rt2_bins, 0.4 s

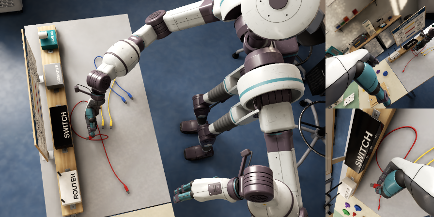R 722 160 84, 3 98 -18, 19 -18 -96, 0, tips 22 43 153, 24 71 155, 9 56 79. L 372 535 527, 0 -1 -100, -100 0 0, 119, tips 21 14 152, 30 -130 154, 6 -130 154. Base. Camera 662 674 1711, -16 -35 -92, -98 13 12

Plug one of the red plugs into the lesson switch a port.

0 151 85 116 154 182 83 255 129 132 126 129 124 126 128 128 128 128 128 128 128 128 128 0 128 128 128 128 128 128 128 128 128 128 128 128
